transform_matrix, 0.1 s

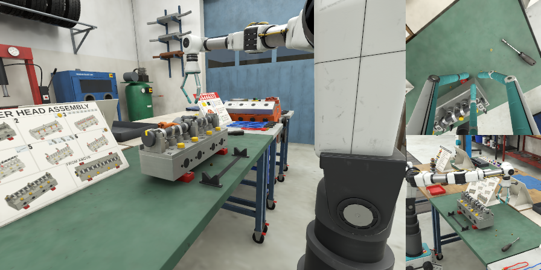R 671 -517 1017, 0 0 -100, -86 -50 0, 27, tips 0 -20 200, 17 10 200, -17 10 200. Base. Camera 49 368 1083, 53 -82 -23, -84 -54 -4
matrix: 0.503 -0.864 -0.001 0.671 -0.864 -0.503 0.004 -0.517 -0.004 -0.001 -1.000 1.017; gripper: 0.027; thumb: 0.000 -0.020 0.200; index: 0.017 0.010 0.200; middle: -0.017 0.010 0.200
base: 0.000 0.000 0.000

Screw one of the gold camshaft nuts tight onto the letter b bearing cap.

matrix: 0.502 -0.865 0.000 0.671 -0.865 -0.502 0.004 -0.514 -0.004 -0.002 -1.000 1.018
base: 0.001 -0.004 0.000
